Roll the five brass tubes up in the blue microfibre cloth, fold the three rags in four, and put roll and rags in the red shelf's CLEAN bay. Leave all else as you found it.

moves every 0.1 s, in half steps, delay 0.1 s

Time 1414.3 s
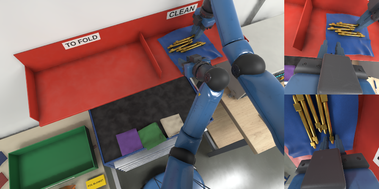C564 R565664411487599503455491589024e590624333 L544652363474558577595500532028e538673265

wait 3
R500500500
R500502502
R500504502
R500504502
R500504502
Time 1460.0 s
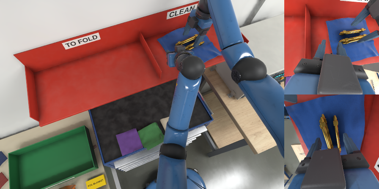C564 R556656396484598493453498588072e587620326 L533649372488561578599500515038e528667269

hold
hold
R500510500
R498522500
R498526500
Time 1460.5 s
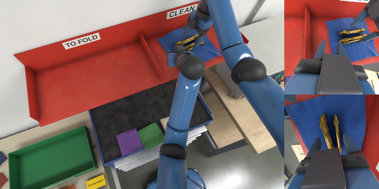C564 R556658396484598493453499588072e588621326 L533649372488561578599501515038e528667269

R500524500
R500520500
R500514500
R500510498
R500506498
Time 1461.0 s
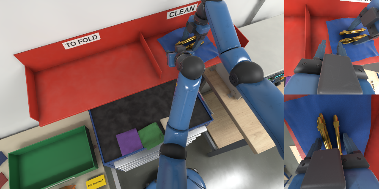C564 R556664396484598493452499588072e588625326 L533649372488561578599500515038e528667269

R500504500
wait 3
R500498498500500500497
R500498498500500500496
R500500498500500500509
hold
